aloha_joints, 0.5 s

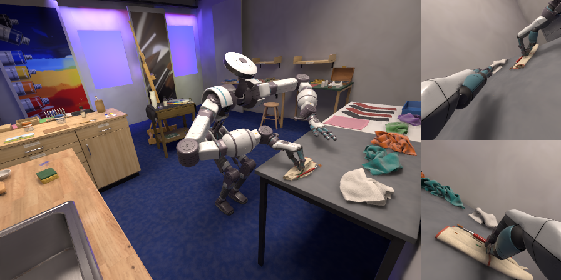R joints 93 60 -72 134 6 -72 81, 722 -175 829, 51 3 -86, 86 0 51, 0, tips 21 53 153, 31 64 155, 5 59 154. L joints 142 71 -125 131 17 -25 74, 670 179 817, 35 -24 -91, -75 51 -42, 35, tips 73 -128 92, 38 -177 119, 6 -189 126. Torso joints 279. Base. Camera 1107 -1068 1407, -72 57 -41, 65 76 -8
[2.471, 1.241, -2.178, 2.291, 0.299, -0.440, 1.285, 0.29, 0.073, -0.128, 0.092, 0.038, -0.177, 0.119, 0.006, -0.189, 0.126, 1.632, 1.044, -1.257, 2.332, 0.103, -1.262, 1.407, 0.00, 0.021, 0.053, 0.153, 0.031, 0.064, 0.155, 0.005, 0.059, 0.154, 0.279, 0.000, 0.000, 0.000]

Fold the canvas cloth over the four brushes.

[2.471, 1.242, -2.178, 2.291, 0.299, -0.440, 1.285, 0.29, 0.073, -0.128, 0.092, 0.038, -0.177, 0.120, 0.006, -0.189, 0.126, 1.630, 1.047, -1.256, 2.342, 0.103, -1.268, 1.407, 0.00, 0.023, 0.069, 0.148, 0.029, 0.049, 0.150, 0.006, 0.055, 0.152, 0.279, 0.000, 0.000, 0.000]
